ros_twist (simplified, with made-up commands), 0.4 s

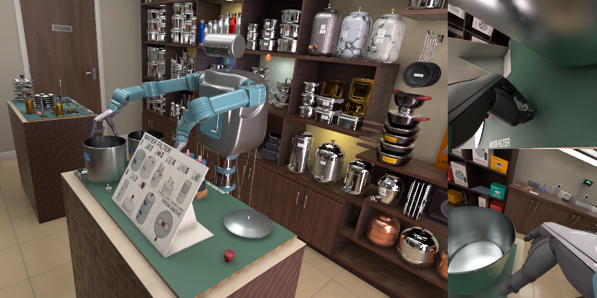R 649 -153 169, 5 36 -93, 98 -18 -1, 71, tips 16 -13 123, 15 104 124, 6 43 75. L 365 87 29, -15 31 -94, -90 -43 0, 10, tips 14 -29 125, 15 -63 126, 7 -45 65. Base. Camera 1022 1258 632, -59 -74 -34, -80 60 7

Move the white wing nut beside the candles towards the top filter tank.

right_twist: {linear: {x: 0.000, y: 0.000, z: 0.000}, angular: {x: 0.00, y: 0.00, z: 0.00}}
right_gripper: {position: 0.071}
right_thumb: {thumb_x: 0.000, thumb_y: 0.000, thumb_z: 0.000}
right_index: {index_x: 0.000, index_y: 0.000, index_z: 0.000}
right_middle: {middle_x: 0.000, middle_y: 0.000, middle_z: 0.000}
left_twist: {linear: {x: 0.009, y: -0.017, z: 0.049}, angular: {x: 0.00, y: 0.00, z: 0.00}}
left_gripper: {position: 0.020}
left_thumb: {thumb_x: 0.000, thumb_y: 0.020, thumb_z: 0.000}
left_index: {index_x: 0.000, index_y: -0.019, index_z: 0.001}
left_middle: {middle_x: 0.000, middle_y: 0.000, middle_z: 0.005}
cmd_vel: {linear: {x: 0.000, y: 0.000}, angular: {z: 0.000}}
